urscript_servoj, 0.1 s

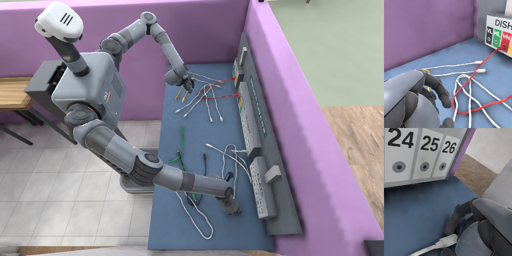R joints 74 51 -119 50 -107 33 -71, 676 -426 0, 20 10 -97, 47 -88 0, 10, tips 17 27 108, 26 64 109, 6 44 75, -13 40 67. L joints 66 77 -82 123 -134 88 -20, 481 262 137, 39 -13 -91, -12 -99 9, 6, tips 18 -31 107, 25 -62 109, 6 -44 75, -13 -40 67. Torso joints 758. Base. Camera 504 -570 984, -3 53 -85, 100 -1 -4
servoj([1.2936, 0.8851, -2.0843, 0.8657, -1.8749, 0.5820, -1.2307]) # right
rq_move(227) # right
set_thumb([0.017, 0.027, 0.108]) # right
set_index([0.026, 0.064, 0.109]) # right
set_middle([0.006, 0.044, 0.075]) # right
set_ring([-0.013, 0.040, 0.067]) # right
servoj([1.1436, 1.3453, -1.4327, 2.1412, -2.3459, 1.5321, -0.3521]) # left
rq_move(239) # left
set_thumb([0.018, -0.031, 0.107]) # left
set_index([0.025, -0.062, 0.109]) # left
set_middle([0.006, -0.044, 0.075]) # left
set_ring([-0.013, -0.040, 0.067]) # left
set_torso([0.758])
set_base([0.000, 0.000, 0.0000])

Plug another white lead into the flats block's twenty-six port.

servoj([1.2939, 0.8851, -2.0845, 0.8665, -1.8757, 0.5820, -1.2295]) # right
rq_move(239) # right
set_thumb([0.017, 0.029, 0.108]) # right
set_index([0.026, 0.060, 0.109]) # right
set_middle([0.006, 0.044, 0.076]) # right
set_base([0.000, 0.000, 0.0003])
